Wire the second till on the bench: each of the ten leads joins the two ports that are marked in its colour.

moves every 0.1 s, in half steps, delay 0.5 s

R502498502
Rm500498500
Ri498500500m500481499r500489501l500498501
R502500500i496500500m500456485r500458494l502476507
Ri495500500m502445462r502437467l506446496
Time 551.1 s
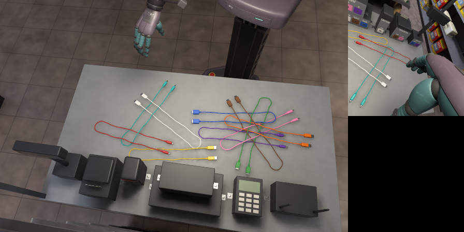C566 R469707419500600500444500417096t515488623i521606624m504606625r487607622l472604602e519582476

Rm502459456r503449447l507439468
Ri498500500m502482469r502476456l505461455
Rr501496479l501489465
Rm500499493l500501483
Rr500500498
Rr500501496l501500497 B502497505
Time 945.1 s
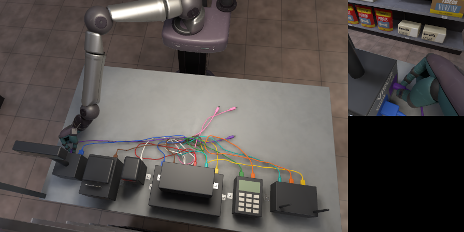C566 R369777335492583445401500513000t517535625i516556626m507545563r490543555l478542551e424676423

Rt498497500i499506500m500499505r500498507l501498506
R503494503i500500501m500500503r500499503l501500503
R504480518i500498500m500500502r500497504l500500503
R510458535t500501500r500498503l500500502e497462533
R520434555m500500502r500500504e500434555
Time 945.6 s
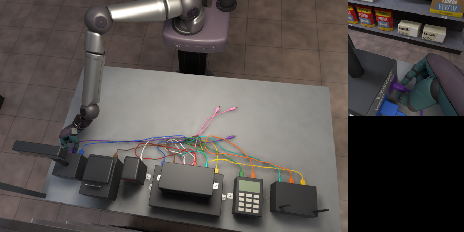C566 R369777335492583445401500513013t516526624i515567625m507543566r490542558l478540553e424676423

R534416570m500500502e507414568
R551406575500498500500m500500502l501500501
R567402573500494500500m500500502
R580404569498484500500m500500502
R593412560498474500500l500499501
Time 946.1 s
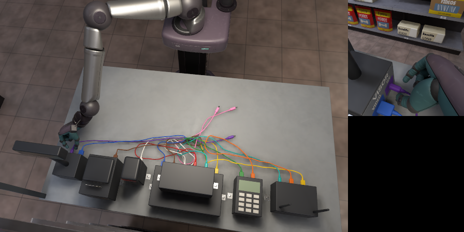C566 R370772340492583445401500514013t515527624i515567625m507543570r490539564l478540558e424670428

R609436542496462499500m499501502e529436588
R625458520496454499500e516468583
R636480503494450499500e502494573
R640490492494450499500e494508559
R643498487494450499500
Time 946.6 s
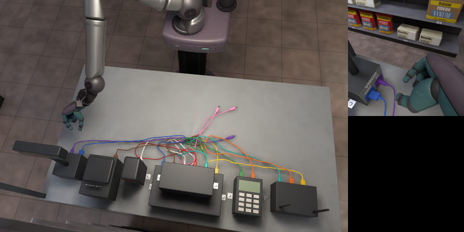C566 R384752355496583444400499506012t515527624i515567625m507543573r490540566l479539559e429649445

R642500486494450499500
R642500486493450497500
R640498486493450497500
R638498486493452497500
R640500486494452499500
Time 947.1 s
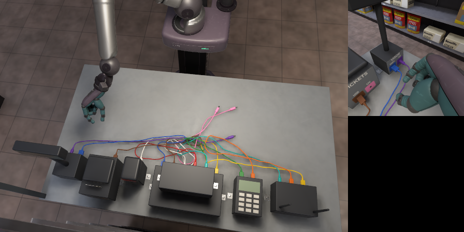C566 R412747356515581443404499472013t515527624i515567625m506544574r490540566l479539560e431646459

R640500484493452497500e479538496
R642500484493450497500e480538484
R640498484495452497500e482534473
R642500484495452497500e483530459
R642500484497452495500e485528448
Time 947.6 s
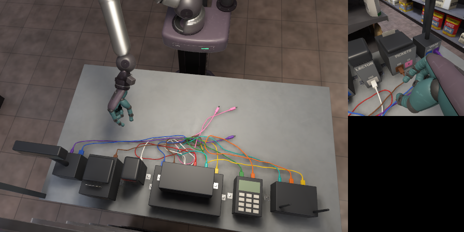C566 R443747354536578449420498440013t515527624i515567625m506544574r490540566l479539560e427651462

R642500484497452495500
R640500484497452495500
R640500484497452495500
R642500484497450495500
R642500484495450495500
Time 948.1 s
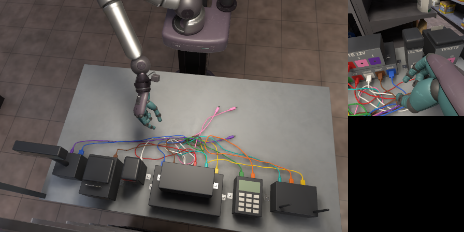C566 R474747351554576463446497416013t515527624i515567625m506544574r490540566l479539560e424658456

R640512484495450495500
R634528485497450495500
R616560489497456497500
R597588493499464496500
R575604498499478496500
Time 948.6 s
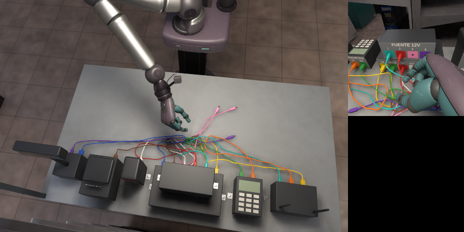C566 R504747348566573483480496402013t515527624i515567625m506544574r490540566l479539560e424663437

R562602501500488498500
R546588502
R535566503
R521540502
hold
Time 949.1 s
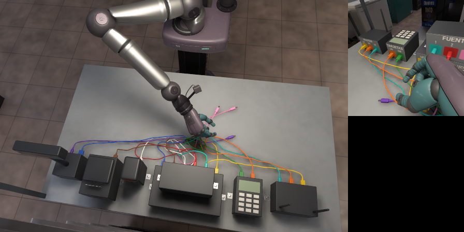C566 R529760346571570503510495401013t515527624i515567625m506544574r490540566l479539560e426681416

hold
hold
hold
hold
hold
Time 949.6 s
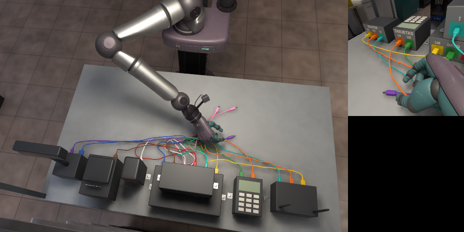C566 R536773347571570505512495401013t515527624i515567625m506544574r490540566l479539560e429696411

R498500502
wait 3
R518508500500498500500
R537520500
R549536502500496500500
R545544500
R531544503
R517536502
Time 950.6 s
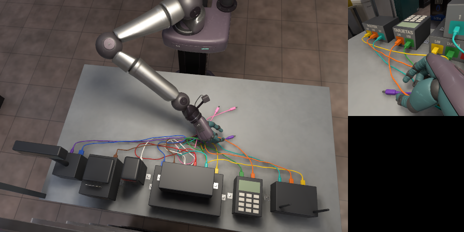C566 R535774347571570505512495401013t515527624i515567625m506544574r490540566l479539560e429697410

R507522503
hold
hold
Rt499500500
Rt498500500
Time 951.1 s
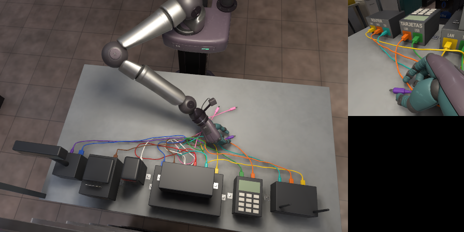C566 R544782347571570506514495401013t515527624i515567625m506544574r490540566l478539560e433706405

Rl501501500
Rt498505500i500495500
hold
Ri500495500
Rt499505500i501495500l500499500
Rt499505500i501495500
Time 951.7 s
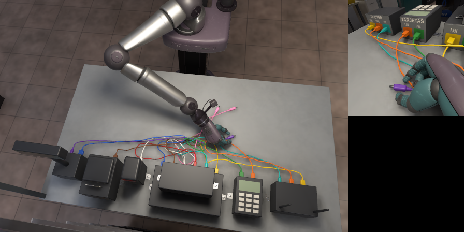C566 R544784347571570506514495401012t516527624i515567625m506544574r490540566l479539560e433707405

Rt498505500i500495500
Ri500496500
Rt499510497i501490497m500500499r500500499
Rt500519493i503481493m500500497r500500497l500500498
Rt501526490i505475489l501500497
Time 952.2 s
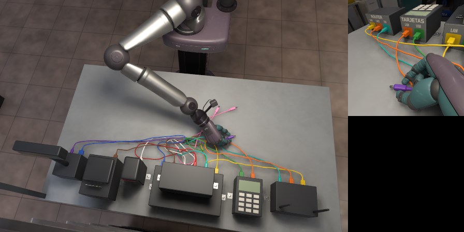C566 R544784347571570506514495401003t517534625i516560626m506544574r490540566l479539559e434707405

R500494502t501525490m500500497r500500497
R500482502m500500497r500500497l501501497
R500464502t501521492i504479492m500500497r500500497
R500450502t500514495i503486495m500500497r500500497l500500498
R500444502t500512496i502488496m501500497r500500497l500500498
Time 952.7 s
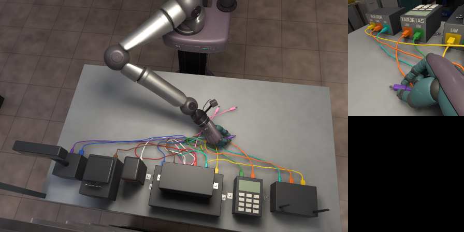C566 R544784347571570506514495401000t517536625i516557626m506544572r490540564l479539558e434707405

R500448502m501500497l500500498
R500462502t500513496m500500497r500501497l500501498
R500478502m500500497
hold
Rm500501498r499501499l500501499
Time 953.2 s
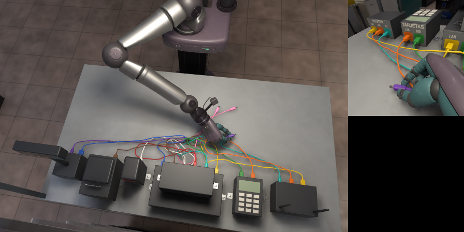C566 R544777347571570506513495401000t516535625i516557626m506544568r490540560l479539554e433700404

hold
hold
R492494502500510500500t501518494i503483494r500502499l500501500e492504510
R485486499500520500500i503482493
R475478499500534500500t500519494
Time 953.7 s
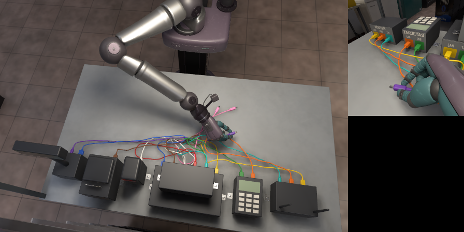C566 R544772347571570506513495401001t516535625i516557626m507545563r490542556l478541551e433695404

R471472498500544502500
R465466499500552502500
R463462498500558502500t502520492i504480492
R459462499500562502500e503510497
R457464499500564502500t502524490i503477489e508520490
R455470500501564504500t503526489i499473487e515532483
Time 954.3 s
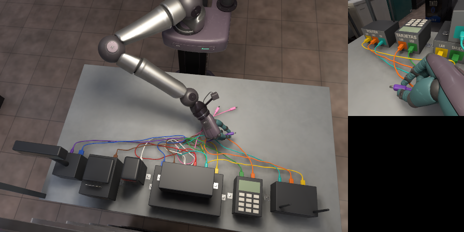C566 R541769346571570494497495400000t516536625i516557626m507545563r490543556l478542551e431694406

R453476500501564504500t506529487i500470484e521538475
R451484500501564504500t509532485i503467482e526540468
R449490501500566502500t510535482i506465480e531542463
R449492501500566502500e535548462
R449492499500566502500e537552463
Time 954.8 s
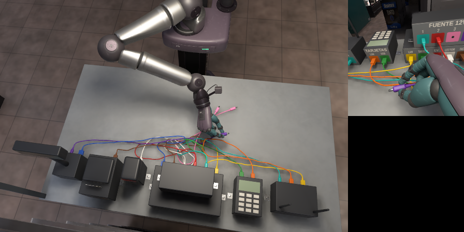C566 R532761344560571465454495411000t512537624i519557626m506545563r490543556l478542551e432696406

R449494499502564502500i507466481
R449496499502564502500
R448496497502566502500t501534483
R448496497502566502500e543520462
R450496495502564502500e549452444
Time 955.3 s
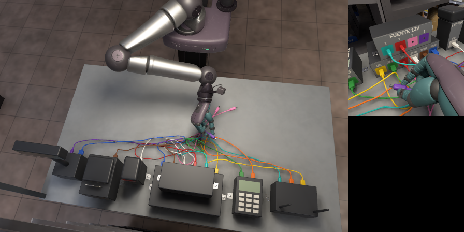C566 R520759342536573441418495443000t518537625i516557626m506545563r490543556l478542551e438705399

R447494493502564502500e554400437
R439486483502564502500t498534483i507465480e548384447
R431480474502560502500
R421482456502546500500e520398488
R419486440502528500500t497531485i507468483m500500499e516388497
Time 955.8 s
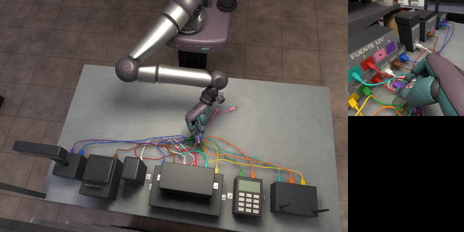C566 R507758341506574433401495486000t521537624i516557626m506545563r490543556l478542551e446710392

R430496431500514500500t496526489i505472487l500500499e522388497
R449510433t496529487i506469484e527422494
R469516443t497533484i507466481e527458490
R484514456t499534482i507464479
R493508475
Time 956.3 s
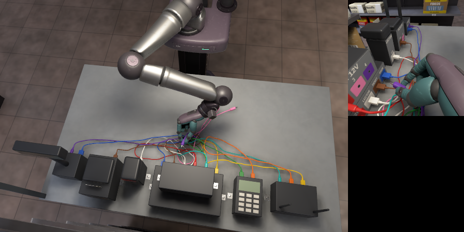C566 R492756334480575437403494524000t521537624i516557626m506545563r490543556l478542551e453687385

Rt501532485i506467482
Rt500524490i505475488
Rt499517494i503481492r500500499
hold
hold
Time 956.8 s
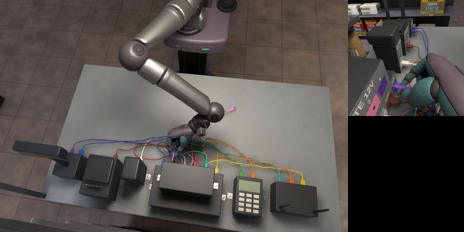C566 R485758322478575437404494527000t516537625i516557626m507545562r490543556l478542550e457678384

R500498498502496500500i503482493
R499498494506494499500
R496496493508492498500
R496496493508492498500
R496498493
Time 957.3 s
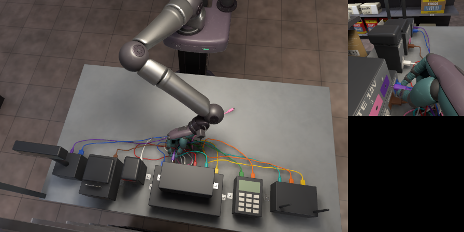C566 R485758322478575437404494526000t515536625i516557626m507545562r490543555l478542550e457678384

R499498494
R499498494
R499498494
R498498492t501519493r500500501l501500501
R500500492
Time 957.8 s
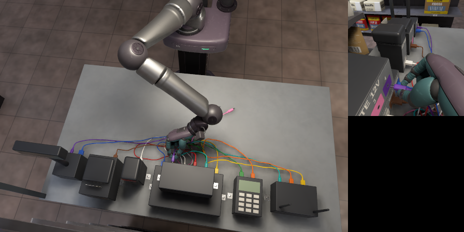C566 R484758320482578440403494522000t515536625i516557626m507545562r490543555l478542550e456676384

R500500490
R499500488t503522492i504478491
R499498486t503525490i505475489
R499498488t504528488i506472486
R501498487t505531486i507468484
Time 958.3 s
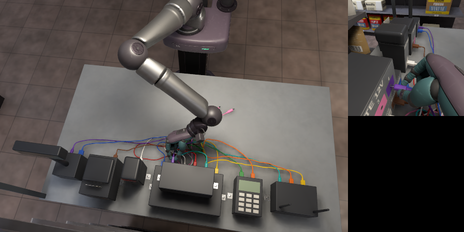C566 R484758319482578440402494521000t515536625i516557626m507545562r490543556l478542551e457676384

R501500485t506533483i507466481
R501500485t506535482i507465480
R501500485
Rt506533483
hold
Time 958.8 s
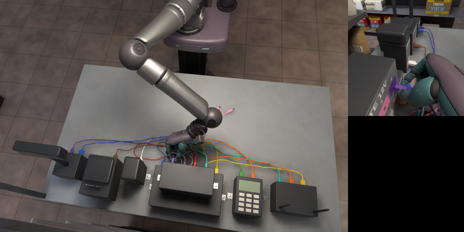C566 R484758317482578440403494522000t514537625i516557626m507545562r490543556l478542551e458677384

hold
R501500496
R500500500
R500498502
R501498506t508533484
hold
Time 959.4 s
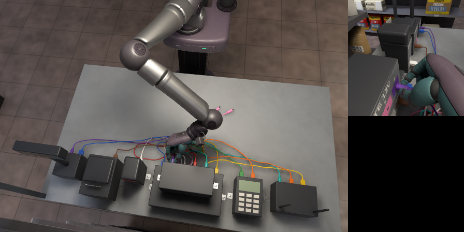C566 R484758316482578441403494522000t513539624i516558626m507545562r490543556l478542551e458677383

R501498504
hold
hold
Rt503518493i503480492
Rt499500500i500499500
Rt500498500i500502500
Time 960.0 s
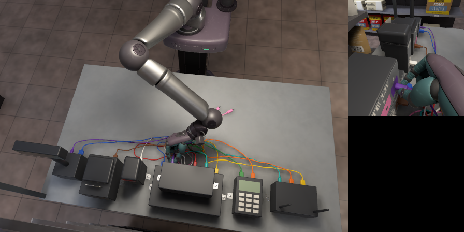C566 R484758316482578440403494521000t515538624i516558626m507545562r490543556l478542551e458677384

Rt500496500i500504500
Rt500490500i499509499m500500502r500499502l500499501
Ri499508499m500497504r500500504l500500503
Rt500494500i499504499m500499505r500499504l500499503
Rm500499508l501498506
Ri500498500r500497504
Rm500500505r500498504l500500503
